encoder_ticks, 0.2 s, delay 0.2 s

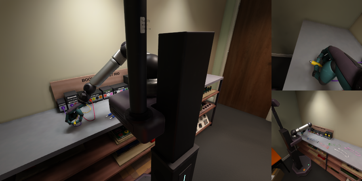R joints 17 81 52 100 -43 16 -23, 401 302 48, -33 11 -94, 34 94 -1, 0, tips 18 36 106, 19 56 107, 7 45 62, -10 42 55, -22 42 51. Torso joints 807. Base. Camera -328 346 515, 76 -52 -38, -58 -82 -3
2239,2968,2640,3188,1558,2227,1790,0,18,36,106,19,56,107,7,45,62,-10,42,55,-22,42,51,807,0,0,2048

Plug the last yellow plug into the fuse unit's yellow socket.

2078,2628,2441,3347,1827,1955,2134,0,21,57,92,24,36,92,7,46,62,-11,43,55,-22,42,50,807,0,0,2048
